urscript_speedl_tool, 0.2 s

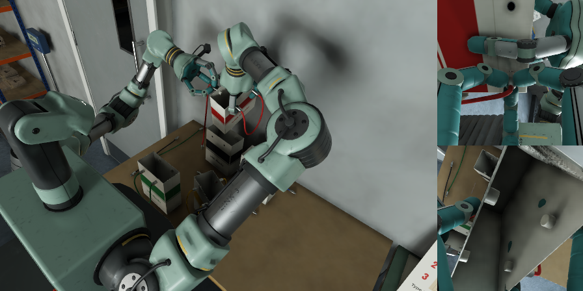R 83 465 718, 11 89 45, 69 26 -67, 73, tips 0 -46 146, 38 23 147, -33 26 146. L 15 438 717, 76 27 -59, 26 -96 -11, 7, tips 0 13 132, 10 -5 131, -9 -4 132. Base. Camera 1801, 4 68 73, 100 -6 0

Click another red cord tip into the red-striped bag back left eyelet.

speedl(in_tool([0.000, 0.002, 0.001, 0.01, -0.01, 0.01]), a=5) # right
rq_move(153) # right
set_thumb([0.000, -0.007, 0.002]) # right
set_index([-0.029, 0.010, -0.005]) # right
set_middle([0.013, 0.020, -0.006]) # right
speedl(in_tool([-0.001, 0.002, 0.012, 0.00, 0.00, 0.00]), a=5) # left
rq_move(244) # left
set_thumb([0.000, 0.000, 0.000]) # left
set_index([0.000, 0.000, 0.000]) # left
set_middle([0.000, 0.000, 0.000]) # left
set_base([0.000, 0.000, 0.00])
